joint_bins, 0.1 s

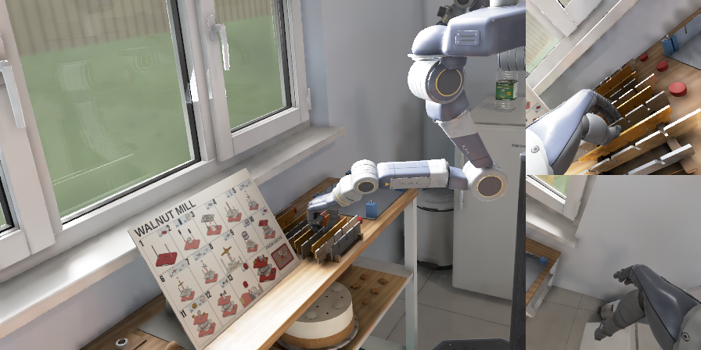R joints 74 84 -50 100 77 -96 18, 460 -374 422, 0 0 -100, 100 0 0, 96, tips 15 -12 123, 21 106 124, 4 106 125, -13 107 122, -28 104 102. L joints 62 -22 -19 113 21 -52 -40, 373 329 50, 17 4 -98, -95 -25 -18, 7, tips 15 -36 124, 24 -58 125, 6 -58 126, -10 -40 66, -21 -39 60. Torso joints 616. Base. Camera -590 1290 706, 74 -59 -33, -65 -75 -10

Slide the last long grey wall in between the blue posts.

128 128 128 128 128 128 128 255 128 128 128 128 128 128 128 128 128 128 128 128 128 128 128 132 127 125 128 128 127 126 0 128 128 128 128 129 128 128 128 128 128 128 128 128 128 128 128 128 128 128
